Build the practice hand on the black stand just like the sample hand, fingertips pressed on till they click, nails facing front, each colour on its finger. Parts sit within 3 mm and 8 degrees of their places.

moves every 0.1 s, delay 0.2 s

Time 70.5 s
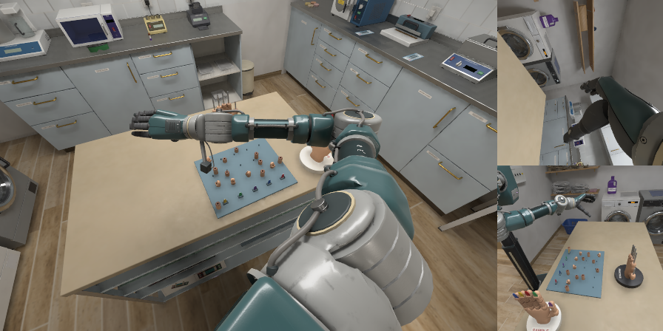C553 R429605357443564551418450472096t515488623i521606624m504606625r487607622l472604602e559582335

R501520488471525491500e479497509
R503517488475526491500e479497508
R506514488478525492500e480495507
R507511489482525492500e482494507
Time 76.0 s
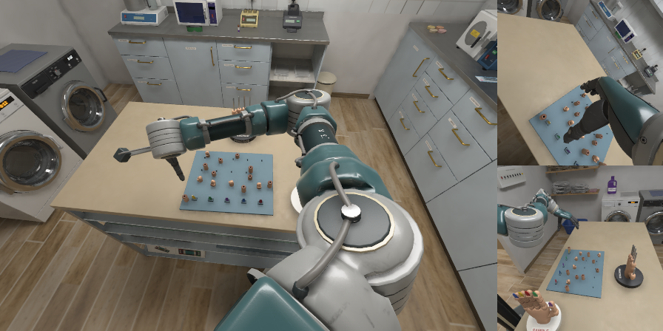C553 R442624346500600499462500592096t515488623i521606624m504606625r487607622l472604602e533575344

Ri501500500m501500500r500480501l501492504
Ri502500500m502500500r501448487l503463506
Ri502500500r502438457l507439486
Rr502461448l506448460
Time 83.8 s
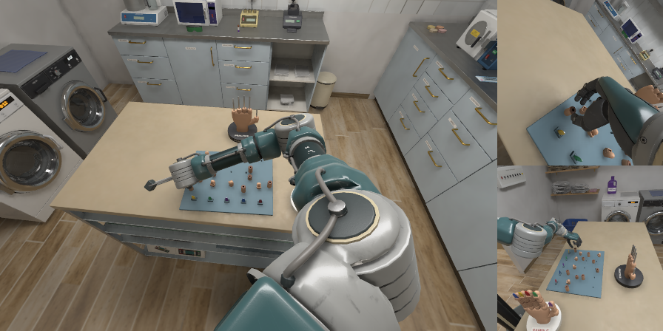C553 R439663352499600503459497591026t515526624i524567625m507567625r490541566l479539560e529590339

R500510499
hold
hold
hold
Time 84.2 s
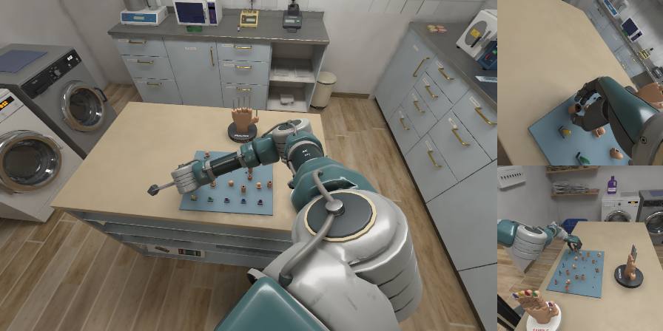C553 R439668352499600504460496591026t515526624i524567625m507567625r490541566l479539560e528593338

R500500498t500502500i500498500m500498500
Rt500504500i500496500m500496500
Rt500504500i500496500m500496500
Rt500504500i500496500m500496500
Rt500503500i500496500m500496500
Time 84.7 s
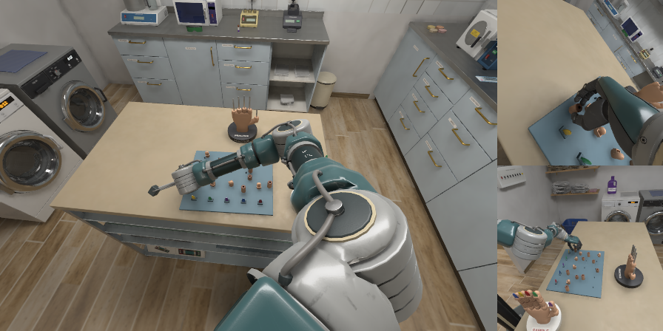C553 R439669352498600504460496591019t515529624i524563625m506564625r490541566l479539560e528593338

Rt500503500i500496500m500496500
Rt500504500i500495500m500496500
Rt499500500i500499500m499500500
Rt500506498i499498499m500498499r500500499l500500499
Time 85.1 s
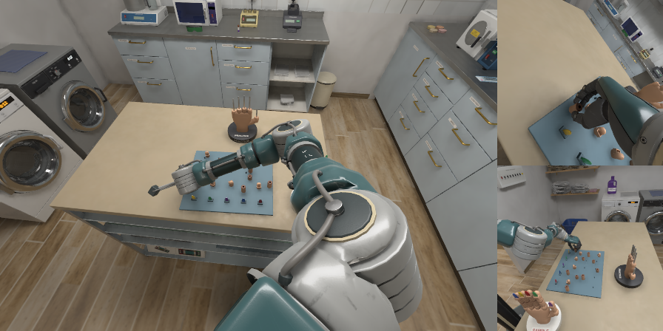C553 R439669352498600504460496591013t515532625i524559626m507560625r490541566l479539560e528593338

Rt501511496i499496498m500496498r500500497l500500497
Rt501510497
Ri499495499m500495498r500500497l500500497
Rr500500497
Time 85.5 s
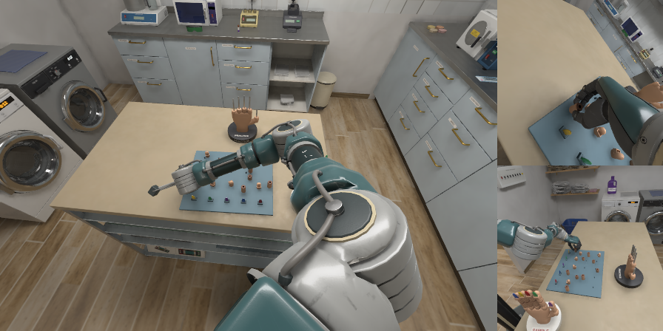C553 R439669352498600504460496591011t515534624i524559625m506560625r490541564l479540558e528593338

Rl501501498
Ri499495498r500500497l501501498
hold
Rt502509498i499495498m499495498r499500497l500500498
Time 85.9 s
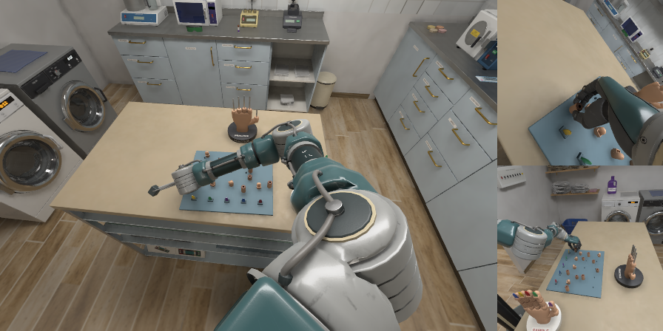C553 R439669352498600504460496591011t515533624i524559626m507559625r491540560l479540554e528593338

Rl500500498
Rt502510497i499494498r500501498
R500494499l500501499
R501487500
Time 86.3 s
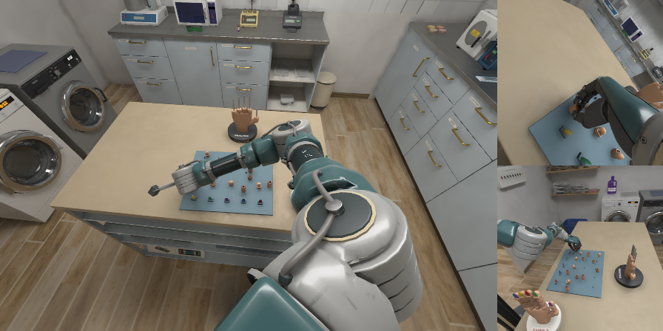C553 R439669352498600504460496591010t515533624i524559625m506559625r490540558l479541552e528593338

R506478507r499501499l500501499
R514473516t501508498i498495499m500497499e516480508
R524470529500501500500e525474509
R532469538i499494498r500501499e532472507
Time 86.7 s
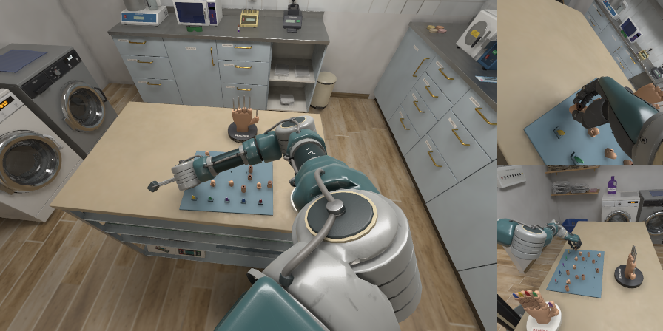C553 R441661355498600504460496591010t515534624i524559625m506559625r490542557l478542551e532588340

R537468545499502500500e536471504
R539468547499502500500
R539469548500503500500
R539469547500503500500
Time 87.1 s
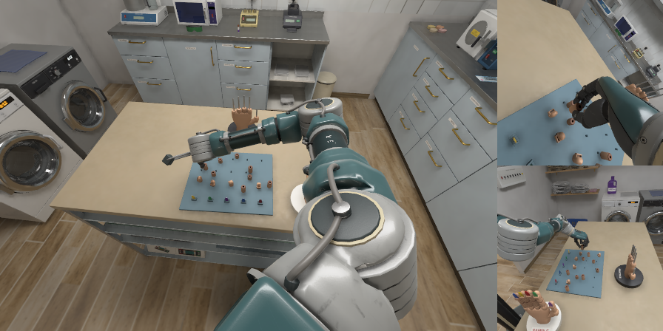C553 R453651370499600503461496592010t515533624i524559625m506559625r490542556l478542551e542580341

R538468548500503500500
R539469548500503500500
R539469548501503500500
R539469547501503500500
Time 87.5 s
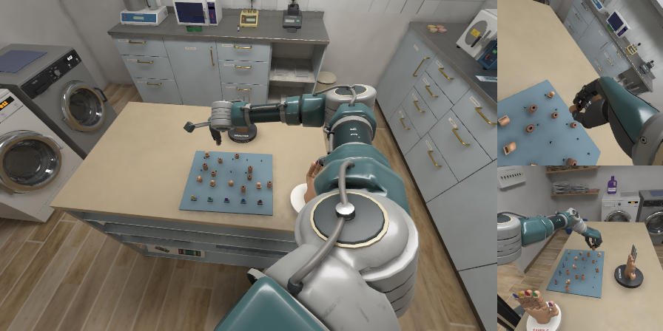C553 R468639390499600503465497594010t515533624i524559625m506559625r490543556l478542551e554570340

R539469547500503500500
R540469548500503500500e506487499
R540471548501503500500
R540474548t502510497i498494498m500496498
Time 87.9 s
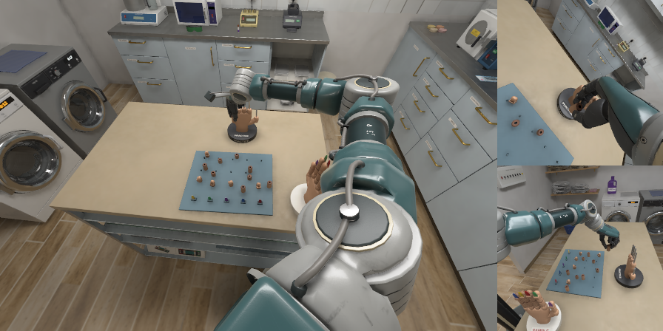C553 R484627410499600503469497595010t515533624i524559625m506559625r490543556l478542551e560565338

R538482545500502500500t502511497m500495498
R534491540t503513496i498493497
R524505529501501500500m500495498
R516516518
